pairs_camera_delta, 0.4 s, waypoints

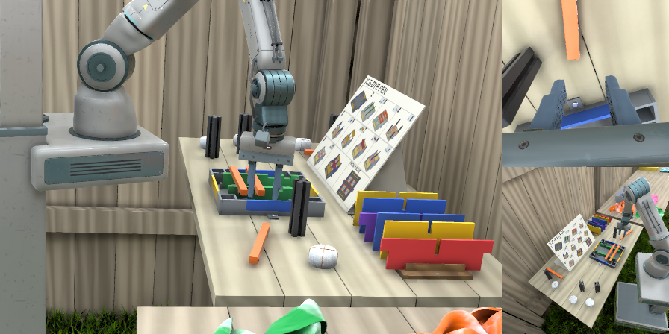R 26 52 1484, -8 93 36, -99 -12 7, 40. Base. Camera 544, 8 -96 -28

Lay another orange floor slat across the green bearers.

position x=+6 y=+42 z=-38 rotation rx=-4.8 ry=+2.3 rz=+1.1 | base forward=+0 left=+0 turn_left=+0.0
